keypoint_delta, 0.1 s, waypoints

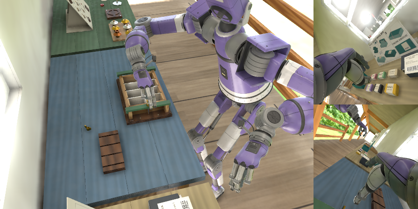R -35 793 859, 11 93 -36, 26 -38 -89, 96, tips 15 -12 123, 23 106 124, 6 106 126, -10 40 66. L 238 720 412, -17 82 -54, 60 52 60, 22, tips 15 -28 124, 23 -65 125, 7 -66 125, -10 -40 66. Base. Camera 946, 0 69 73, 100 0 0

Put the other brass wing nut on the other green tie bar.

R500501498499499500499500500t500500500i500500500m500500500r500500500 L500501498501503503495499498t500500500i501500500r500501499 B514509525
